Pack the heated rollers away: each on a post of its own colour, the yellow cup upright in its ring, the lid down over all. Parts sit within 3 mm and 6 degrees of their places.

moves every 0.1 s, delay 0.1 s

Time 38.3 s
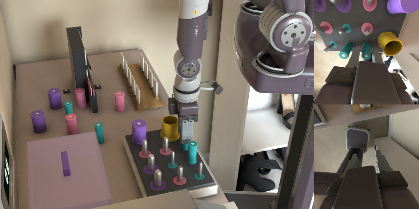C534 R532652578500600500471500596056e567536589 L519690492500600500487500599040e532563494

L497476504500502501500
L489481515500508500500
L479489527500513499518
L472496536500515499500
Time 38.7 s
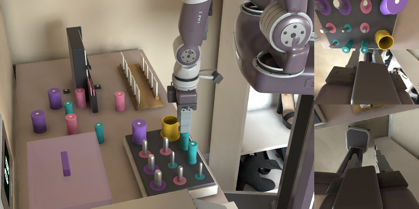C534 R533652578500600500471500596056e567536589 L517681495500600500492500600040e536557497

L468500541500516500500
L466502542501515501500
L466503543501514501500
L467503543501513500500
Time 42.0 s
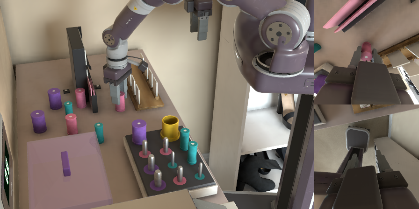C534 R532652579500600500471500596056e567536589 L468701556500600500545500589033e512595534

L501488499
L501476498
L502465497
L505458492500499500500
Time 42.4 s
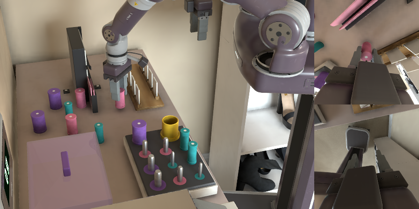C534 R532652579500600500471500596056e567536589 L468696556500600500545500589033e513590533

L509455485500497500500
L513458478499496499500
L516465472499495499500
L519472466500494499500
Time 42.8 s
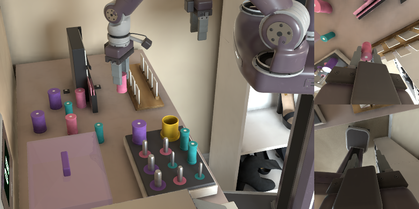C534 R532652579500600500471500596056e567536589 L471678550500600500542500591033e519574528

L522478461500493499500
L524484457499492500500
L526489455499491500500
L526494455499489499500
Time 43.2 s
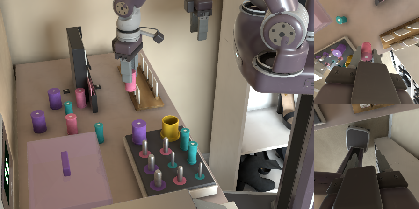C534 R532652578500600500471500596056e567536589 L480668534499600501532500595033e527560518

L526498455499488499500
L526500454499487499500
L526501453499486499500
L526503454499485500500
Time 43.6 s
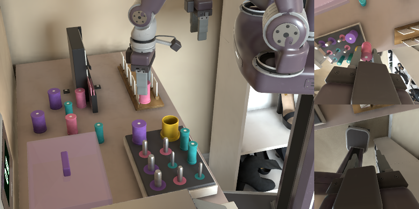C534 R532652578500600500471500596056e567536589 L491667514500600500515500599033e533554507

L526505457499485500500
L523507462500486500500
L519509467500488500500
L512511477499491500500
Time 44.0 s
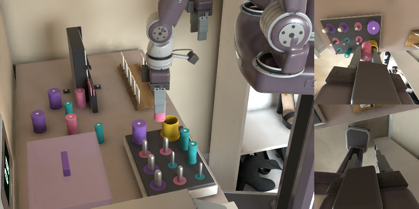C534 R532652578500600500471500596056e567536589 L502669495500600501493499600033e538552497

L507511487499494499500
L504507495
L502503498
L501501500
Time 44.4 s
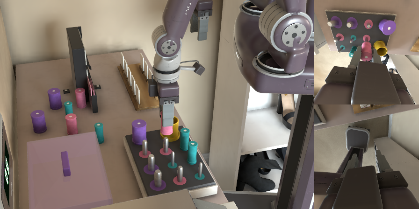C534 R532652578500600500471500596056e567536589 L506674488501600500484500599033e537554493

hold
hold
hold
hold
L500503500
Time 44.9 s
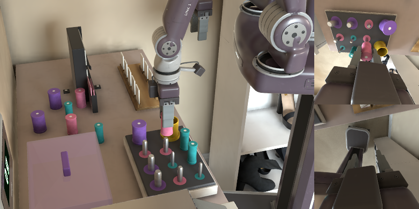C534 R532652578500600500471500596056e567536589 L506674488501600500484500599033e536554493

L499508500
L500514500
L501519500
L500522500
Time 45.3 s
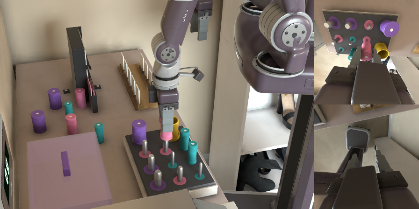C534 R532652578500600500471500596056e567536589 L505679488501600500484500599033e534557493

L500523500
L500520500
L501515501
L501508501
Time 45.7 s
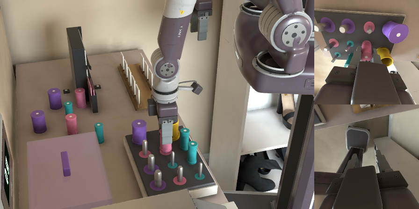C534 R532652578500600500471500596056e567536589 L505689488501600500484500599033e528565492

L501503500500500501516
hold
hold
hold
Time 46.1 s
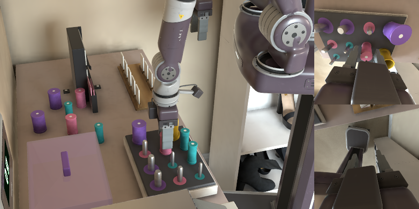C534 R532652578500600500471500596056e567536589 L505691488500600500484500599049e526567491

L501498501
L501494501
L501489500
L500482500
L497476502500501500500
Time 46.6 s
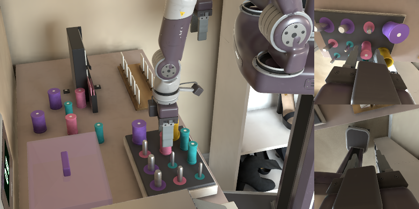C534 R532652578500600500471500596056e567536589 L505688488500600500484500599049e528565492

L485480509500504499500
L470487515500507499500
L460495520500508500500
L455500522500508500500
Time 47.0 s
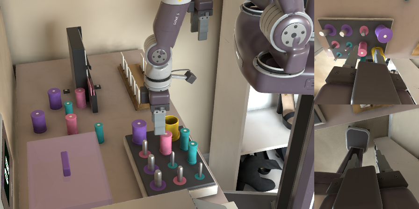C534 R533652578500600500471500596056e567536589 L498680491500600500489500599049e529560495

L453502523500508500500
L453504524500507501500
L454505524500507501500
L455506523500506501500
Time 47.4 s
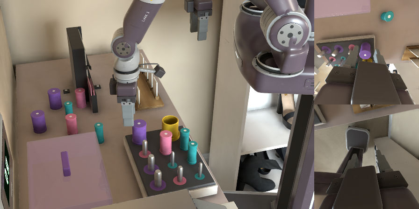C534 R532652578500600500471500596056e567536589 L477681501501600500501500600049e519568501

L459508520501505501500
L466509517501504501500
L477510512
L487511506500501501500
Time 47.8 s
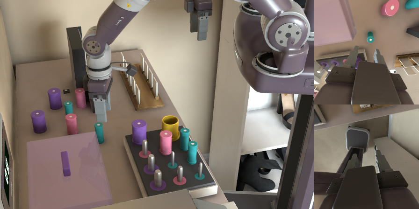C534 R532652578500600500471500596056e567536589 L459684510501600500509500600049e510580506

L495508502
L500504501
L501501500
L501500499500500501500
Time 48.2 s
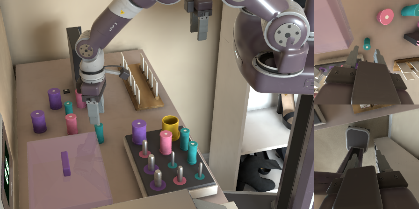C534 R532652578500600500471500596056e568536589 L456688512501600500510500600049e507585507

hold
hold
L501509501
L501519502
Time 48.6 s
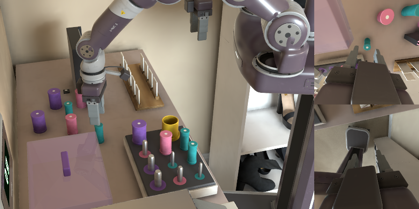C534 R532652578500600500471500596056e567536589 L456688512500600500510500600049e508585507

L501524501
L501523500
L501517500
L501509500
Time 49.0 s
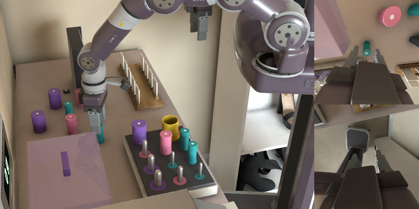C534 R532652578500600500471500596056e567536589 L456698512500600500510500600049e505592508

L501504500
hold
hold
L501499500500500500460
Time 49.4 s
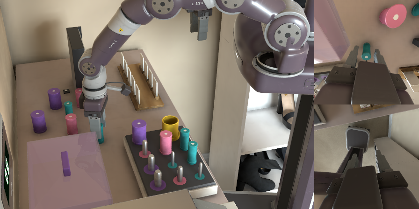C534 R532652578500600500471500596056e567536589 L456701512500600500510500600049e505594508

L501499500500500500460
L501498500500500500460
L501498500500500500490
L501498500500500500490
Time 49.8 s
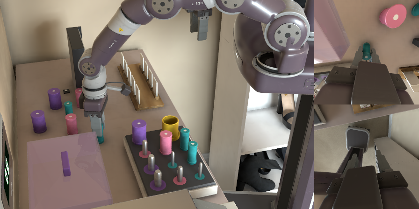C534 R532652578500600500471500596056e567536589 L456701512500600500510500600025e505594508

L501494500500500500490
L501487500
L502475498
L505465495500499500500
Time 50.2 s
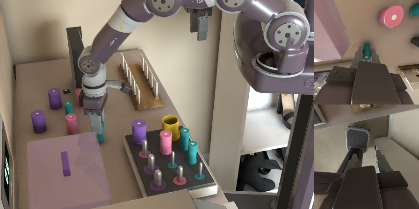C534 R532652578500600500471500596056e567536589 L456698512500600500510500600025e505592508

L510460488500497500500
L516462479500495500500
L523469470500493499500
L528478464500491499500
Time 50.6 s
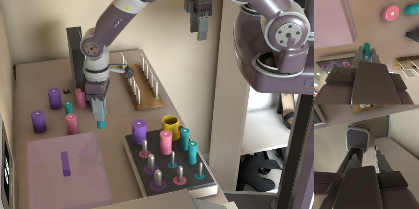C534 R532652578500600500471500596056e567536589 L460683507499600500506500600025e511577504

L532487460500489499500
L535494459500488499500
L538496462499488499500
L542497465499489499500
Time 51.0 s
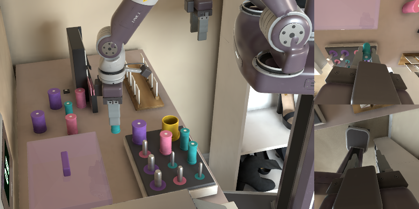C534 R532652578500600500471500596056e567536589 L473676490500600501490499600025e519567495

L545497469500489499500
L547497473500488500500
Re499500500 L549497476499487499500e528488487
L551497478499487499500
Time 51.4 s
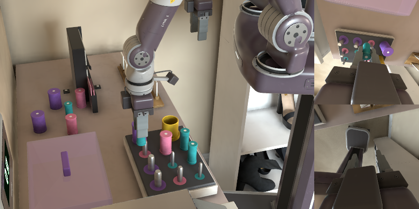C534 R532652578500600500471500596056e567536589 L491675476499600501473499596025e529559487

L551497480500487499500
L550498482500486499500
L545498485499486499500
L539498488499488499500
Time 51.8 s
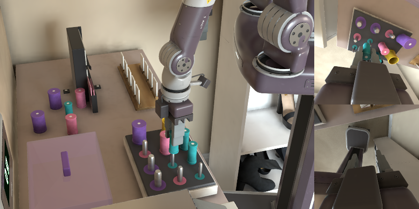C534 R532652578500600500471500596056e567536589 L513674467499600501455499589025e542555482

L530498492500490499500
L521499494500492499500
L512499497
L506499499500498499500
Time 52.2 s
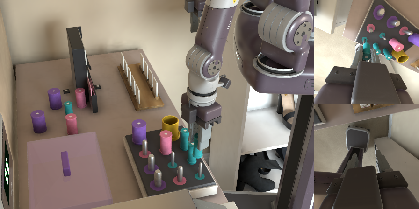C534 R533652578500600500471500596056e567536589 L526674463500600500441500581025e549552479

hold
hold
hold
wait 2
L501504499
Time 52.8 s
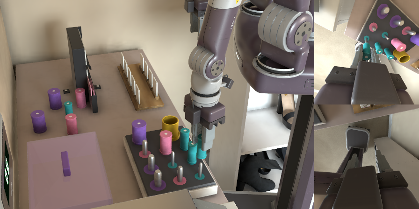C534 R533652578500600500471500596056e567536589 L528674463501600500440500580025e549552479

L500509498
L500515499
L500520500
L500522501
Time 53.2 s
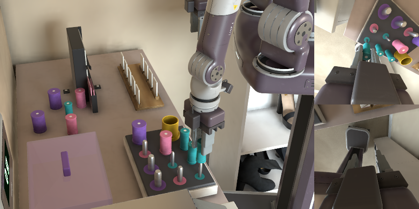C534 R533652578500600500471500596056e567536589 L528678462501600500440500580025e547555477

L501523501
L501520500
L500515500
L500508501
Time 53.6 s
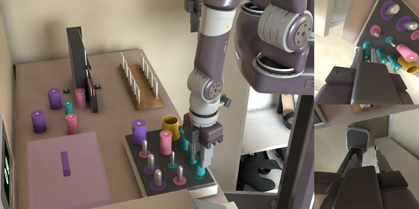C534 R532652578500600500471500596056e567536589 L528688462501600500440500580025e541563472

L501503501500500501515
hold
hold
hold
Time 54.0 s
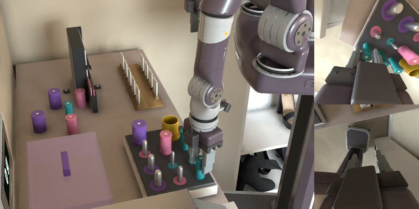C534 R532652578500600500471500596056e567536589 L528691462500600500440500580040e540565471

L500498501
L500494501
L501488500
L501476500
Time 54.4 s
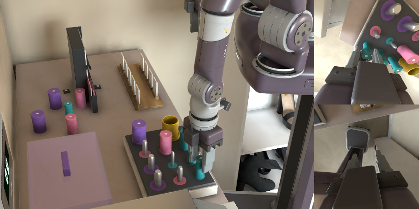C534 R532652578500600500471500596056e567536589 L528689462500600500440500580040e540564472

L501466501
L502462501
L503463501
L503474501
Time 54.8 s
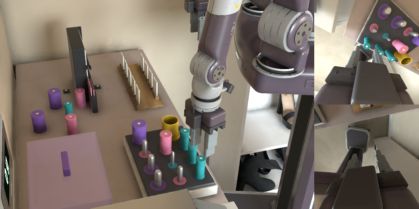C534 R533652578500600500471500596056e567536589 L528675462499600500440500580040e548554477

L502487501500500499500
hold
L500500501
hold
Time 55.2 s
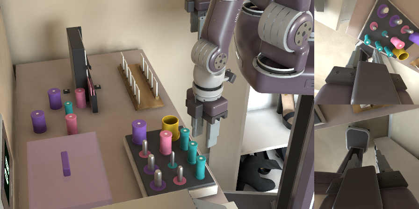C534 R533652578500600500471500596056e567536589 L529670462500600500440500580040e552549481

L501500500
hold
hold
L500499501
R500494501e501496500 L500494501e501495501
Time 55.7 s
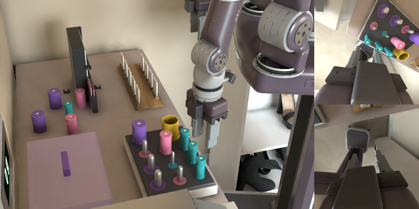C534 R533652578500600500471500596056e567536589 L529670462500600500440500580040e552549480

R500486501e505490501 L501486501e503488502
R501482500e506486501 L501481500e504484503
R501484500e503486500 L501484500e502485502
R501487501e500487500 L501487501e500487500
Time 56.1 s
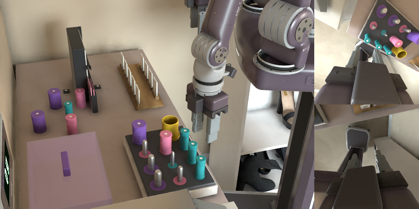C534 R532647578500600500471500596056e569532590 L529665462500600500440500580040e553545481

R500488501e499488500 L500488501e499488500
R500488500e499488499 L500488501e499488500
R500488500e499488499 L501488501e500488500
R501488501e499488500 L501488500e500488500
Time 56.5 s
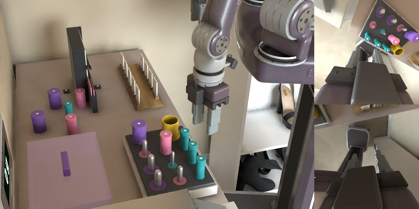C534 R532642578500600500471500596056e569527590 L529659463500600500440500580040e553539481

R501492501e496490498 L501492500e497491497
Re495495498 Le496495497
hold
hold
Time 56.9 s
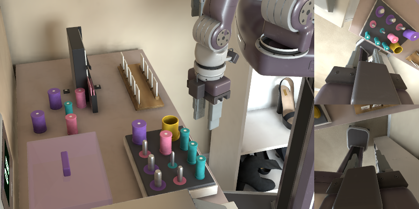C534 R533639578500600500471500596056e567522589 L529656463500600500440500580040e552535480

L500499501
hold
B498501493
B496502481
